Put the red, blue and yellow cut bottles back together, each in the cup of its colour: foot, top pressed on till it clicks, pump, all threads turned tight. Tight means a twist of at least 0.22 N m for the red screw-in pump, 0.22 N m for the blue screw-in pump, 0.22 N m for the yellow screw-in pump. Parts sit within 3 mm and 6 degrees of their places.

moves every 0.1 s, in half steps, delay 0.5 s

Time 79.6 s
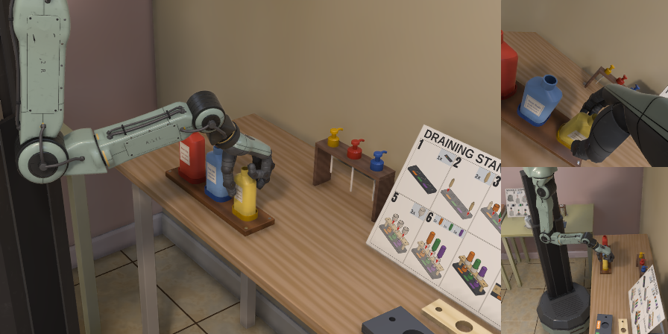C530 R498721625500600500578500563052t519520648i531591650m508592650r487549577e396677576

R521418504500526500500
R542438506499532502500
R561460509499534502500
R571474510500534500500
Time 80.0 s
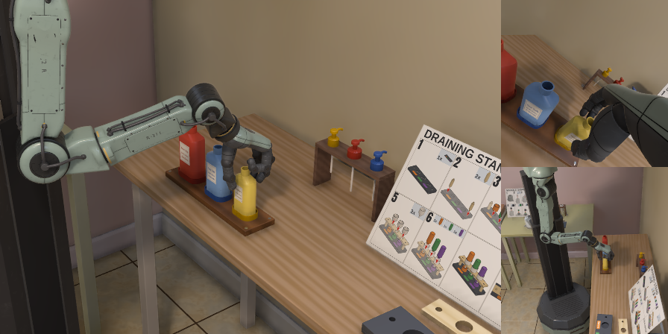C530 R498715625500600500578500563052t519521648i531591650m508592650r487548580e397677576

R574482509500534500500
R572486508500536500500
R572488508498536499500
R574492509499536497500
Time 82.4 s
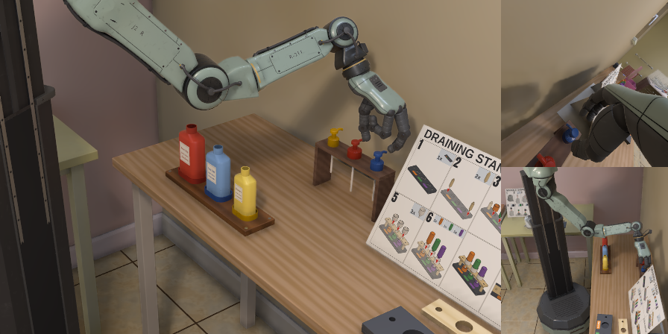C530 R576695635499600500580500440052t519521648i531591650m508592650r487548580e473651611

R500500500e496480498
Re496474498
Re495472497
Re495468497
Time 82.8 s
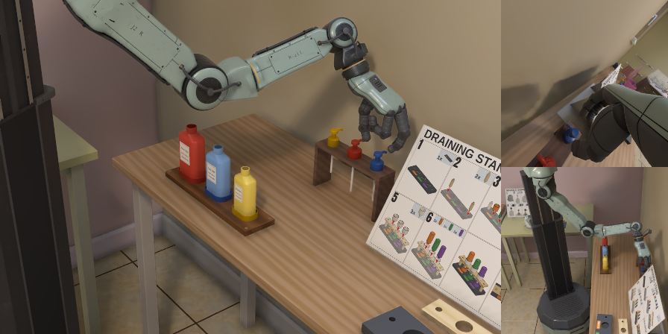C530 R576695635500600500580500440052t519521648i531591650m508592650r487548580e473652611

Re496464498
Re496464498
Re496468498
Re498472499
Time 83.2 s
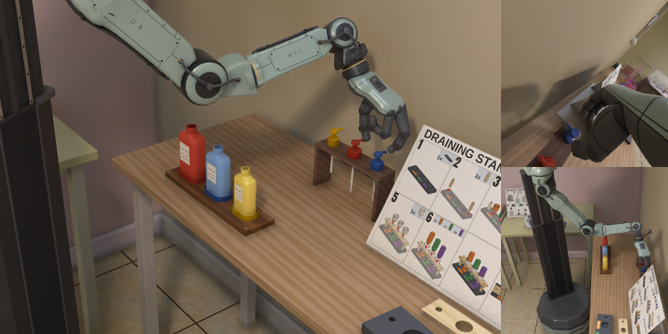C530 R576695635500600500580500440052t519521648i531591650m508592650r487548580e473648611

R498498499e498478499
Re498486499
hold
hold
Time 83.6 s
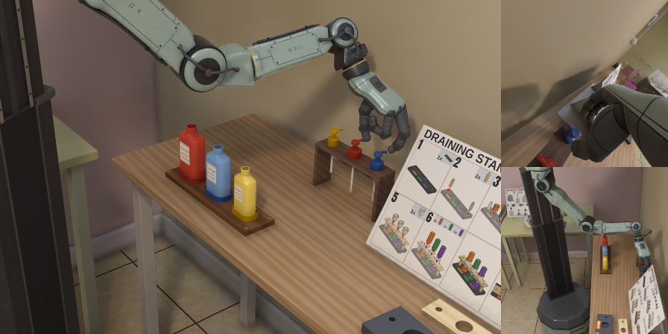C530 R576695635500600500580500440052t519521648i531591650m508592650r487548580e472640611

R503512499
R503526499
R501544498
R500558500
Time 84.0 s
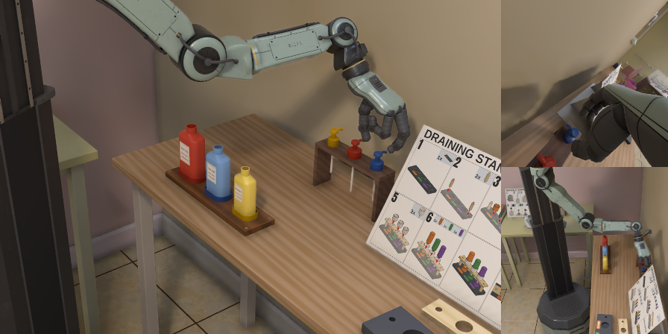C530 R576695635500600500580500440052t519521648i531591650m508592650r487548580e472635611

R500550500
R500532500
R500514500
R500504500
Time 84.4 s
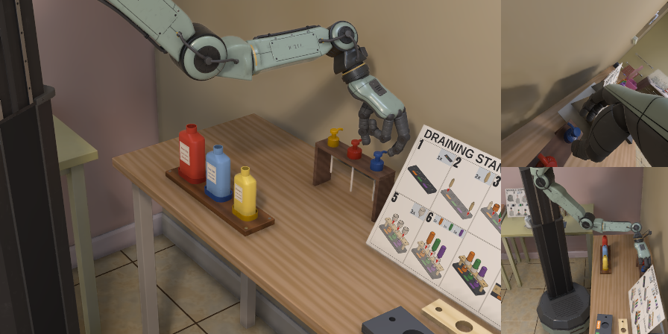C530 R576698635500600500580500440052t519521648i531591650m508592650r487548580e473635611

hold
hold
Rt500501500i500499500m500498500
Rt500505500i500496500m500495500
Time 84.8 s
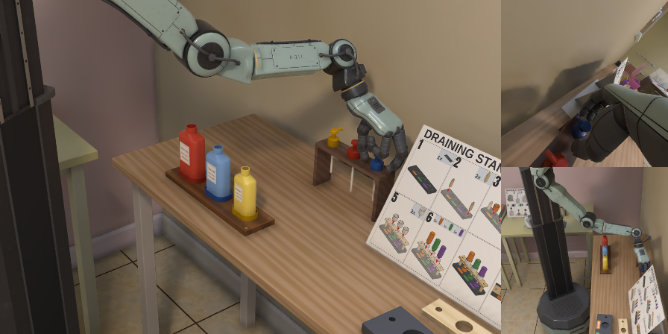C530 R576709635500600500580500440052t519521648i531591650m508592650r487548580e474633612

hold
Ri500496500m500495500
Rt500503500i500496500m500495500
Rt500503500i500496500m500495500
Rt500503500i500496500m500495500
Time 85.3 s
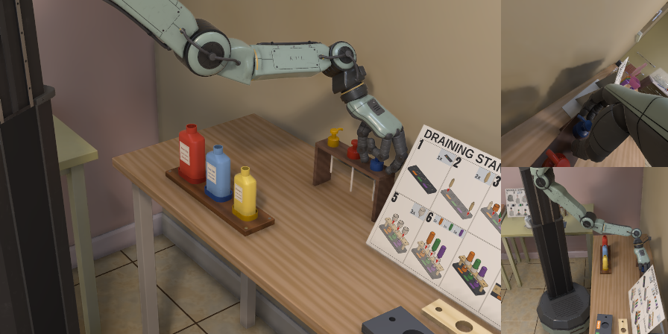C530 R577709635500600500580500440049t519522648i531590650m508590650r487548580e475633612

Rt500503500i500496500m500495500
Rt500503500i500496500m500495500
Rt500504500i500496500m500495500
Rt500504500i500496500m500495500
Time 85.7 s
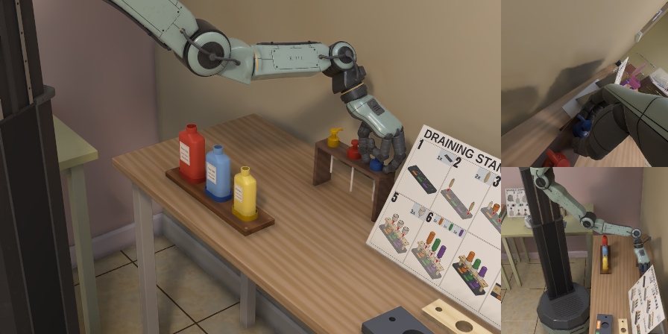C530 R576709635500600500580500440039t520526648i531585650m508584650r487548580e474633612

Rt500504500i500496500m500495500
Rt500499500i500496500m500500499
Ri500496500m500501499
Rt500506499i500499500m500497499
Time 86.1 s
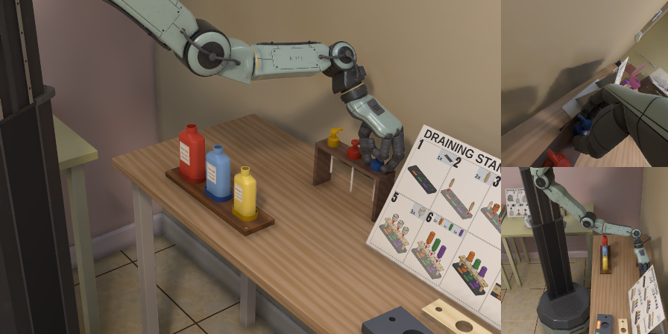C530 R576709635500600500580500440030t520529648i531580650m508578650r487548580e474633612

Rt501516497i499496499m500492498r500501497
R500498500t501517496i499496498r500500496
R500486500t501517496i499493498m499491497
R498470499t501518495i499492497m499490496r500500497
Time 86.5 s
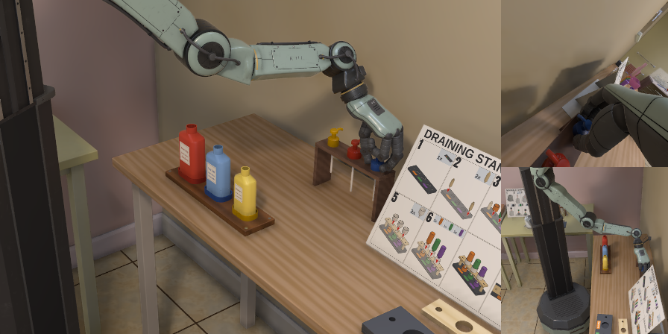C530 R576709635500600500580500440027t520530649i531576650m508576650r487548580e474633612

R498444499500498500500r500500497
R500420500500494500500r500500497
R500414500500482500500t501518495m500490496r500501497
R498422499500470500500t501521494i498491497m499488495r500501497
